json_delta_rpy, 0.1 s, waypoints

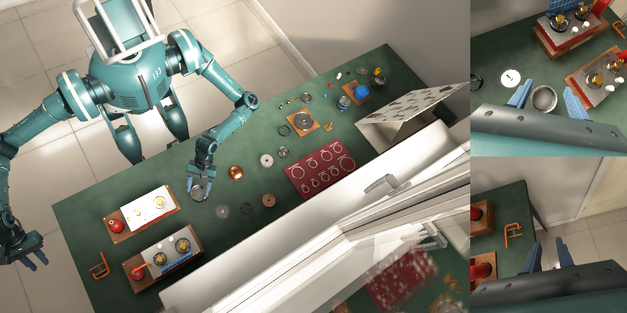R 470 -579 133, 58 -1 -82, -2 -100 -1, 29. L 506 12 118, 44 -43 -79, -70 -71 0, 62. Base. Camera 826 -143 1299, -29 28 -92, 52 85 9

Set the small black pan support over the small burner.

{"right": {"position": {"x": -0.2, "y": 0.0, "z": -0.2}, "rotation": {"roll": 0.0, "pitch": 0.1, "yaw": -0.2}}, "left": {"position": {"x": 32.6, "y": 69.7, "z": -10.1}, "rotation": {"roll": -1.1, "pitch": -0.9, "yaw": 8.5}}, "base": {"forward": -0.4, "left": 0.4, "turn_left": 0.0}}
